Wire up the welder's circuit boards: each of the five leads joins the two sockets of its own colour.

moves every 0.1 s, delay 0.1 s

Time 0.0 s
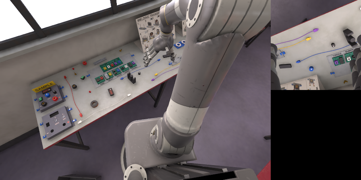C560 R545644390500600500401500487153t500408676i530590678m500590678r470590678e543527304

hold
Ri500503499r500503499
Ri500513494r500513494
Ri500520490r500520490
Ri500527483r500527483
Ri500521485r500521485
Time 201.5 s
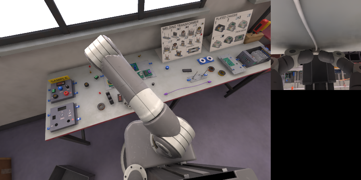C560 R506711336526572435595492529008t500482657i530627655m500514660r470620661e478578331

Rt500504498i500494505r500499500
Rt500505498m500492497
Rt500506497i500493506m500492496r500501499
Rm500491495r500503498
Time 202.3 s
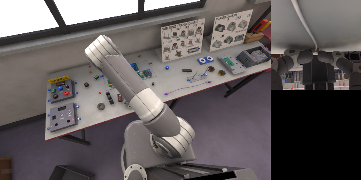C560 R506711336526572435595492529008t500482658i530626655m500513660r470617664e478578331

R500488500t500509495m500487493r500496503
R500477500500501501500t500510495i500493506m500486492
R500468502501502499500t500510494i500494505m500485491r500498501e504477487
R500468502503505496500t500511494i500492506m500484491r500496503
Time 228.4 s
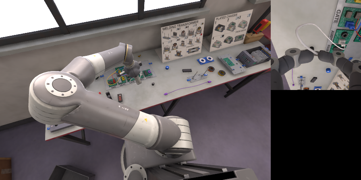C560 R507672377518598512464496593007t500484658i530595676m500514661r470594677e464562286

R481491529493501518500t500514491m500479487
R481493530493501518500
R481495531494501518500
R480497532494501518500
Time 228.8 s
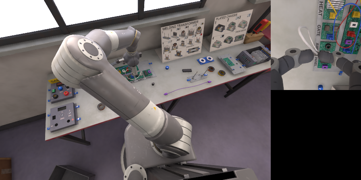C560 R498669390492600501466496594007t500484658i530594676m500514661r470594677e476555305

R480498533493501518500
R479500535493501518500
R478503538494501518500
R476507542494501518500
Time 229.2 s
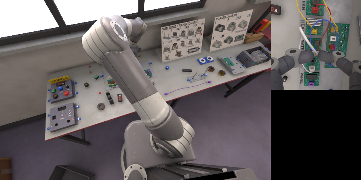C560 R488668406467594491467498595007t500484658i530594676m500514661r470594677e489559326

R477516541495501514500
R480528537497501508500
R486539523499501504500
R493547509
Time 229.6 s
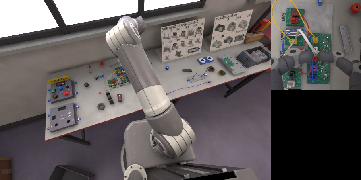C560 R480678421455588486468499595007t500484658i530594676m500514661r470594677e497574343

R499546499
R500540494
R501529493t500513491
R501520493t500512492m500481488e494509500
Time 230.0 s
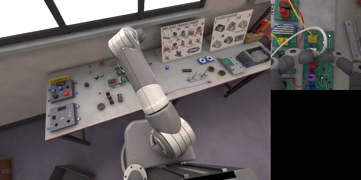C560 R480695420454588486468499595007t500484658i530594676m500514661r470594677e496583347

R501511495t500509494i500499501m500486492r500499500e495506500
R501504497t500507496m500488493e497502499
hold
Ri500501500r500501500
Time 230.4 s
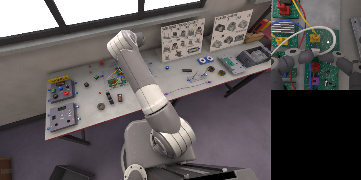C560 R480698419454588486469498595007t500484659i530593677m500514661r470593677e494584347

hold
R499503500502501502500
R500507499504503503500
R501508499504503503500
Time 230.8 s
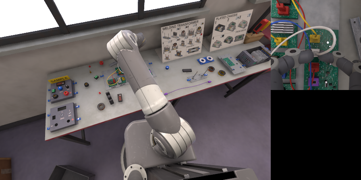C560 R480699419452587490471495595007t500484659i530595677m500514661r470594677e494584346

R501506499503502502500
hold
R500501500
hold
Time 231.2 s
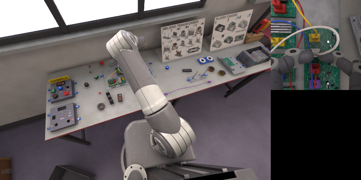C560 R480701419450586493473492596007t500484659i530595677m500514661r470594677e494583346

R500500500
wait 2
R500501500
R500502501
R499503500
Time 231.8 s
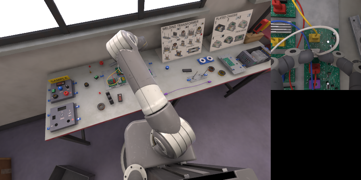C560 R480701419450586493472492596007t500484659i530595677m500514661r470594677e493584346

R499503500t500508496m500487493
R500504500t500509495m500485491
Rt500511494m500483490
Rt500512493m500481488
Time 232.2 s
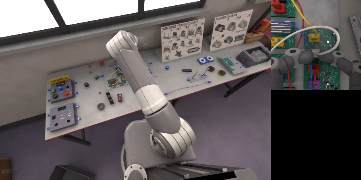C560 R480701419450586493472492596007t500484658i530595677m500514661r470594677e493584347

Rt500513492m500479487
Rt500514492m500477486
Rt500515491m500476485r500501499
R500502500t500522486i500502499m500467475r500502499
R500500499t500525482i500501499m500462469
Rr500501500
R500500500t500525481i500499500r500499500
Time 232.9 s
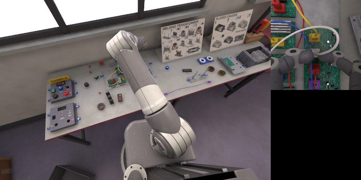C560 R480701419450587493473492596007t500484659i530595676m500514661r470596676e493584346

R500500500t500524483m500465472r500498501
Rt500521486i500496502m500469477r500496502
Rt500518488i500492503m500473482r500493503
Rt500514491i500494502m500478486r500495502
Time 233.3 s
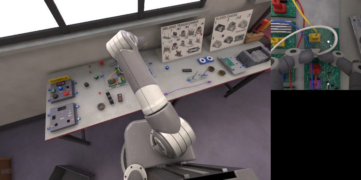C560 R480701419450587493473492596007t500484659i530591677m500514661r470592678e493584346

Ri500499500m500479487r500499500
R499500501498499499500i500504499r500503499
R499500501495497498500
R500500501496497498500i500504499m500478486r500503498
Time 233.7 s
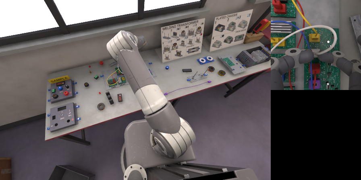C560 R480701419452587489470496595007t500484659i530592677m500514661r470592678e494585347

Rm500479487
Rt500515491m500477486
Rt500514491m500479487
Rm500478487r500501500
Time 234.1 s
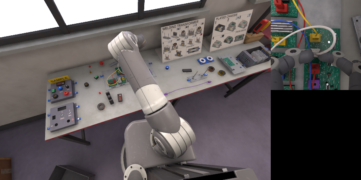C560 R480701419453587488469497595007t500484659i530594677m500514661r470594676e494586348

Rm500479487
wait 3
R500501499
R500502499
R500503499t500516490m500476485
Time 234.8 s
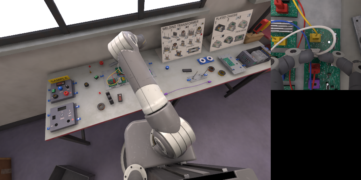C560 R480701419453587488469497595007t500484659i530594677m500514661r470594676e494586348

R500504499t500518488m500473482
R499505499t500520486m500469478
R499507499t500523484m500466475
Rt500525482m500463471
Rt500526480m500461468
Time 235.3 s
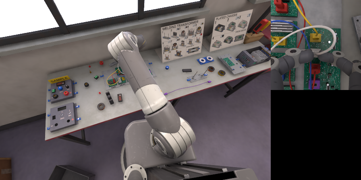C560 R480702419453587488469497595007t500484659i530594677m500514661r470594676e494586348

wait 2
R498507500
R498509500
R498510500
R498509499
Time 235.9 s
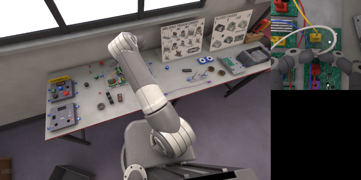C560 R480703419453587488469497595007t500484659i530594677m500514661r470594676e494587348

R497508499
hold
hold
R498505500t500523483i500503498m500464472r500503499
R499502500t500511491i500515492m500480486r500514493
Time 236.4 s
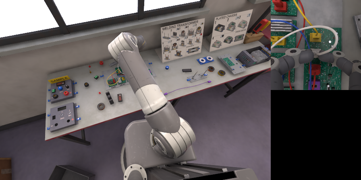C560 R480703419453587488469497595007t500484659i530595676m500514661r470595676e494587348

R500501500t500497498i500524485m500500496r500521487
Rt500491500i500521486m500509499r500523484
Rt500490500i500515489m500510500r500518487
R500498500t500493500i500509494r500511492
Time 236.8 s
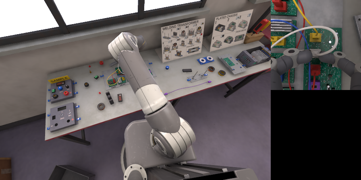C560 R480703419453587487469497595019t500478658i530619661m500520659r470620660e494587348

R501494500i500506496m500503501
R503489501t500500499
R507483502
R512477502
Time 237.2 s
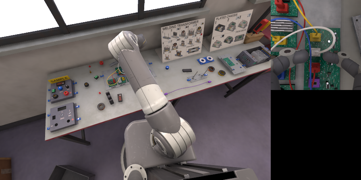C560 R481698419453587488469497595025t500475657i530624657m500523660r470625657e496584347

R517468501t500500501
R522460500500499501500
R524460497501496501500e511477494
R523465494503493502500
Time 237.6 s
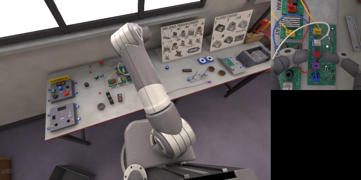C560 R490683419452587488467496594025t500475658i530625657m500523660r470625657e500574345

R519471491506488503500
R520477489508484504500
R522480488509481504500
R523482487510478505500
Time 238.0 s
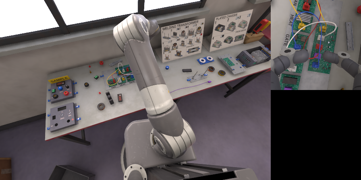C560 R500671414450586487447482583025t500475658i530625657m500523660r470625657e504565341

R525484484512476506500
R526487483513476506500
R526491482513476506500e509491497
R526494483514475507500e509494499
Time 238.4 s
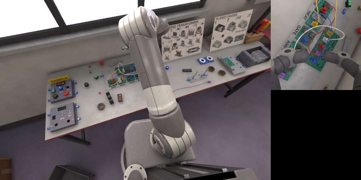C560 R511665407448584485424462553025t500475658i530625657m500523660r470625657e509559340

R525497483514475507500
R525499483514476507500
R524500483514476507500
R523502484514476506500
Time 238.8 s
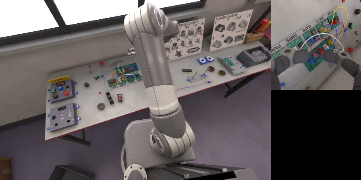C560 R522664399444581484417445511025t500475658i530625657m500523660r470625657e514557340

R523504484515476506500
R522505484515477507500
R522506484515477507500e509504507
R523508484515476507500e508506508
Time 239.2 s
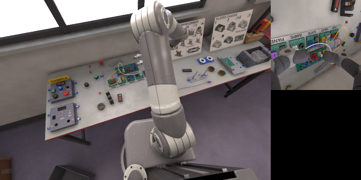C560 R532667392442579482427439468025t500475658i530625657m500523660r470625657e519558342

R522509484515477507500e510507508
R522510484516477508500e511507508
R522511484516477508500e511509509
R522512484516477508500e511510510
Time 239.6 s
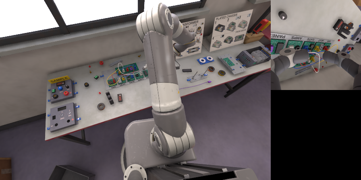C560 R542671385439577480453445431025t500475658i530625657m500523660r470625657e524561346

R522514485516478508500
R522515484516478508500
R522517484516478508500
R523518484517478508500
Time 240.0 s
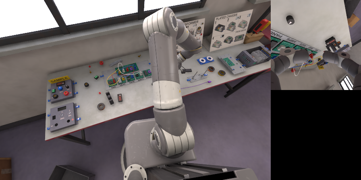C560 R552678378437574477488461409025t500475658i530625657m500523660r470625657e530567351

R523519484517479507500
R522520484515481507500
R520521486513483507500
R519522487512485506500e511524512
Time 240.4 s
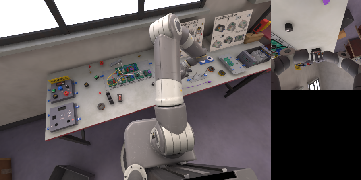C560 R562687371435572475520485403025t500475658i530625657m500523660r470625657e537575356

R518523487510488504500e509523511
R516525487507492503500e511522509
R515527489503496501500
R512527491
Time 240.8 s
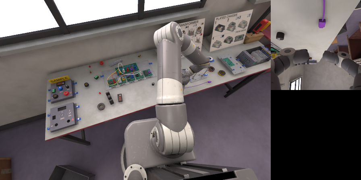C560 R569698365434571474533497406025t500475658i530625657m500523660r470625657e542586361

R507522495
R503517497
R501509499
hold
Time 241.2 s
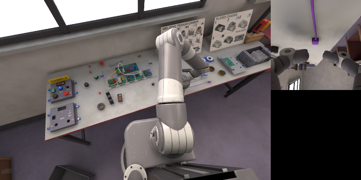C560 R571706363435571474533496406025t500475658i530625657m500523660r470625657e545592362

hold
hold
R498504499501500500500m500499500
R495508498t500504498i500498502m500493497r500498501
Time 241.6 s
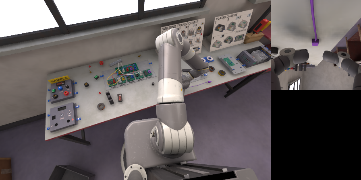C560 R571706363435571475533497406025t500475658i530625657m500523660r470625657e544592362

R495510498t500503500i500500499m500497500r500499500
R497510498t500506497i500498502m500491496r500498501
R498508499t500501500i500501499m500501501r500502499
R499506500501500500500i500504496
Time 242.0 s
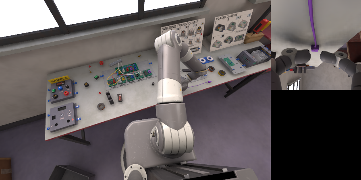C560 R569710363435571475533497406014t500479656i530622660m500516658r470623658e544594363

Ri500503497
Rt500499501i500503497
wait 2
R501500500
hold
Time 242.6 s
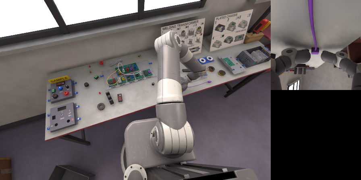C560 R570711363435572475533498406019t500478658i530622659m500520660r470625657e544595363

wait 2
Rt500506500i500503497m500495500
R501501501
Rm500495500
Rt500504500i500503497m500495500
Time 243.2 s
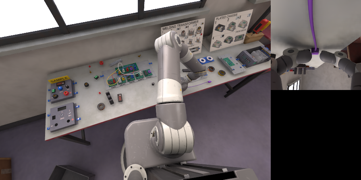C560 R570711363435572475533498406010t500482658i530622660m500516660r470625657e544595363

Rt500499500m500499500
Rt500501498i500502498m500496497r500498501
Ri500501499r500497502
Rt500503499i500501499m500495498r500495504
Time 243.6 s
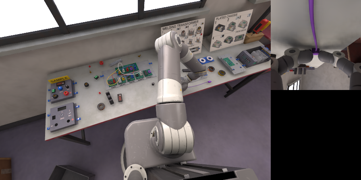C560 R570711363435572475533498406008t500483657i530620661m500514659r470622659e544595363

Rt500503499i500501499r500496504
Rt500504499i500500499m500494498r500496504
Rt500504498i500500499m500493497r500494504
Rt500505498i500499500r500497502
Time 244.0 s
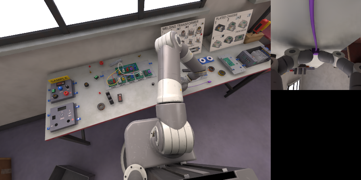C560 R570711363435572475533498406008t500483658i530615665m500514660r470617664e544595363

Rt500505497m500492496r500497502
Rt500506497i500502499m500491496r500493505
Ri500502498m500490495r500492505
R497496499t500507497i500501499m500489495r500492505
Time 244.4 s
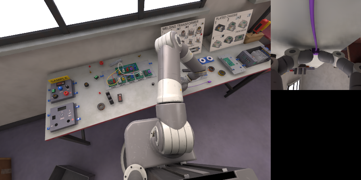C560 R570711363435572475533498406008t500483658i530613667m500514660r470610668e544595363

R493488497t500507496i500498502m500488494r500493504
R486477494i500492505m500490495r500492505
R479468492t500506496i500494504m500491495r500492504e476471491
R473463490499500500500i500498501m500490495r500493503e471468488
